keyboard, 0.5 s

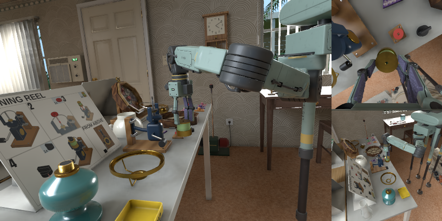R 52 203 810, 0 100 0, 75 0 66, 57. Camera 306, -2 20 98, 100 8 0

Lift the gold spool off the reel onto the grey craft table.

> f31 e1 x11
